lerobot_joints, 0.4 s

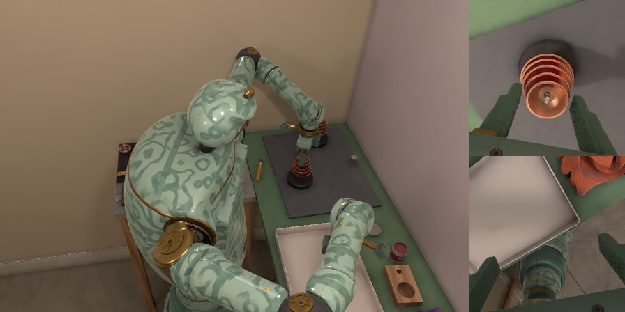R joints 119 33 -107 115 -101 94 -131, 395 -116 263, 0 0 -100, 0 -100 0, 110. L joints 46 95 -59 130 108 -88 53, 296 409 133, 0 -1 -100, 17 98 -1, 54. Torso joints 392. Base. Camera 247 -686 1168, -14 71 -69, 98 19 0
{"right_j1.pos": 119.1, "right_j2.pos": 32.7, "right_j3.pos": -107.2, "right_j4.pos": 114.9, "right_j5.pos": -100.8, "right_j6.pos": 94.1, "right_j7.pos": -130.9, "right_grip.pos": 100, "left_j1.pos": 46.2, "left_j2.pos": 95.1, "left_j3.pos": -59.1, "left_j4.pos": 130.1, "left_j5.pos": 107.6, "left_j6.pos": -88.1, "left_j7.pos": 53.1, "left_grip.pos": 49, "t1.pos": 392.0, "forward.pos": 0.0, "left.pos": 0.0, "turn_left.pos": 0.0}

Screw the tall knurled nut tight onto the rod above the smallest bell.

{"right_j1.pos": 119.1, "right_j2.pos": 32.7, "right_j3.pos": -107.2, "right_j4.pos": 114.9, "right_j5.pos": -100.8, "right_j6.pos": 94.1, "right_j7.pos": -130.9, "right_grip.pos": 100, "left_j1.pos": 47.8, "left_j2.pos": 95.9, "left_j3.pos": -56.2, "left_j4.pos": 130.0, "left_j5.pos": 112.7, "left_j6.pos": -92.2, "left_j7.pos": 53.9, "left_grip.pos": 49, "t1.pos": 392.0, "forward.pos": 0.1, "left.pos": -0.1, "turn_left.pos": 0.0}
